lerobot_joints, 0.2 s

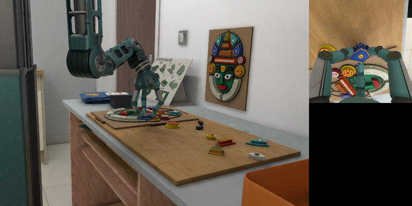R joints -54 -5 111 -41 -100 -103, 296 176 76, 0 0 -100, -84 55 0, 39, tips 0 -28 152, 24 14 152, -24 14 152. Torso joints 777. Base. Camera 67 -801 302, 25 95 -18, 97 -25 3
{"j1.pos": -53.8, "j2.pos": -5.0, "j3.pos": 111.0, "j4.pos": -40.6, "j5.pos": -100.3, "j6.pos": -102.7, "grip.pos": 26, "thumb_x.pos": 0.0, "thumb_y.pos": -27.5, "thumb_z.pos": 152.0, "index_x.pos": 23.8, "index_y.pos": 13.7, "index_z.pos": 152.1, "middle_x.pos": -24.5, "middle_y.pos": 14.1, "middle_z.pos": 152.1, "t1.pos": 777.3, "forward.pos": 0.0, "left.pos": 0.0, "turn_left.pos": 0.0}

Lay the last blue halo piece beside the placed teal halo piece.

{"j1.pos": -52.8, "j2.pos": 4.7, "j3.pos": 100.1, "j4.pos": -41.3, "j5.pos": -100.6, "j6.pos": -100.5, "grip.pos": 17, "thumb_x.pos": 0.0, "thumb_y.pos": -23.1, "thumb_z.pos": 149.9, "index_x.pos": 17.7, "index_y.pos": 9.7, "index_z.pos": 150.0, "middle_x.pos": -18.2, "middle_y.pos": 10.5, "middle_z.pos": 149.5, "t1.pos": 777.3, "forward.pos": -0.1, "left.pos": 0.0, "turn_left.pos": 0.0}
